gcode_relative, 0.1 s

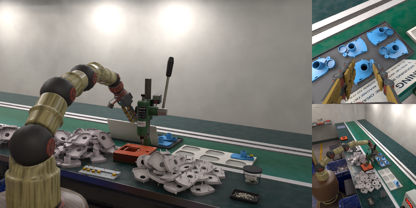R 953 153 117, 46 -27 -84, -49 -87 1, 44. Base. Camera -725 -763 596, 89 42 -20, 43 -90 3

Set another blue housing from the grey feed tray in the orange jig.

G91 G1 X-0.1 Y-0.7 Z-8.3
